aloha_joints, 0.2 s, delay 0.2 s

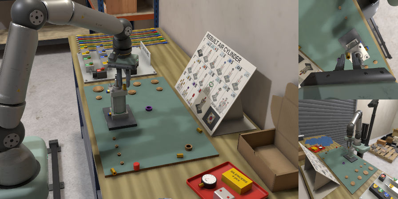R joints -24 16 4 99 -1 65 148, 471 221 1046, 0 0 -100, -87 50 0, 21. Torso joints 487. Base. Camera 244 -1004 1667, 23 84 -49, 96 -26 -1
[-0.417, 0.288, 0.068, 1.731, -0.020, 1.127, 2.587, 0.20, 0.487, 0.000, 0.000, 0.000]

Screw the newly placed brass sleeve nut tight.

[-0.393, 0.288, 0.097, 1.730, -0.029, 1.129, 2.400, 0.26, 0.487, 0.000, 0.000, 0.000]
